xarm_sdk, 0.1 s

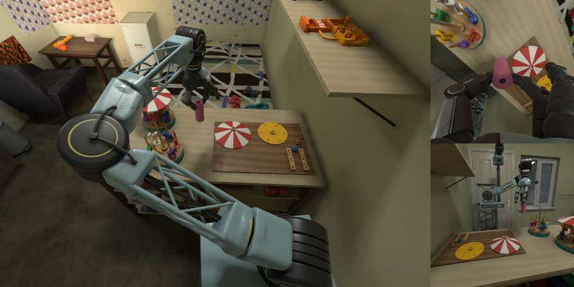R 688 222 336, 3 -3 -100, 64 -77 4, 32, tips 0 -29 175, 30 95 176, 0 27 177, -30 95 176. Camera 14 198 897, 61 -5 -79, -8 -100 0
arm.set_servo_cartesian([687.6, 221.9, 336.3, 177.5, -0.5, 40.0])
arm.set_gripper_position(181)
arm.move_thumb(0.0, -28.9, 175.3)
arm.move_index(30.3, 95.1, 175.9)
arm.move_middle(0.0, 26.8, 177.4)
arm.move_ring(-30.3, 95.0, 175.8)

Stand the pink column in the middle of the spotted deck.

arm.set_servo_cartesian([677.9, 281.9, 352.9, 177.9, -0.6, 40.1])
arm.set_gripper_position(98)
arm.move_thumb(0.0, -10.3, 169.3)
arm.move_index(30.3, 95.0, 176.0)
arm.move_middle(0.0, -2.2, 166.4)
arm.move_ring(-30.3, 94.9, 175.9)
